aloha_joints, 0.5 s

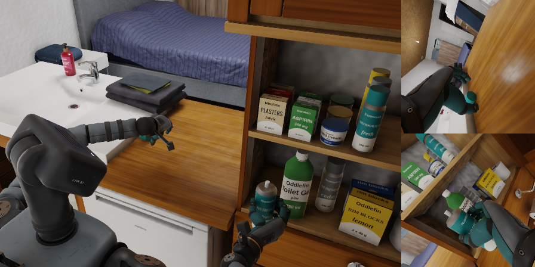R joints 52 106 -77 139 -32 -53 -151, 441 -333 128, 90 44 0, 44 -90 1, 49, tips 15 16 124, 21 79 125, 4 80 125, -12 80 122, -27 77 109. L joints 101 21 -100 68 46 -65 42, 671 143 77, 32 43 -84, -95 20 -26, 62, tips 15 -8 125, 24 -85 126, 6 -85 125, -10 -40 66, -21 -39 60. Torso joints 671. Camera -250 -459 777, 77 36 -53, 42 -91 0
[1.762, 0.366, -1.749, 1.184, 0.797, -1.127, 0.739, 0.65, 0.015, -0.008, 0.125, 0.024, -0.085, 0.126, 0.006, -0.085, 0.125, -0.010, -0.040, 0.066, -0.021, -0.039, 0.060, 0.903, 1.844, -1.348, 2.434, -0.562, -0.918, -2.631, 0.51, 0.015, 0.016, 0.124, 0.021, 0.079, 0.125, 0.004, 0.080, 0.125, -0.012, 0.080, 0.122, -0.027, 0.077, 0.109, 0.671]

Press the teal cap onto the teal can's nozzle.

[1.652, 0.286, -1.816, 0.843, 0.581, -0.978, 0.809, 0.65, 0.015, -0.008, 0.125, 0.024, -0.085, 0.126, 0.006, -0.085, 0.125, -0.010, -0.041, 0.066, -0.021, -0.039, 0.060, 0.902, 1.845, -1.351, 2.434, -0.566, -0.919, -2.626, 0.35, 0.019, 0.065, 0.104, 0.020, 0.051, 0.118, 0.004, 0.064, 0.121, -0.011, 0.072, 0.121, -0.027, 0.075, 0.110, 0.671]
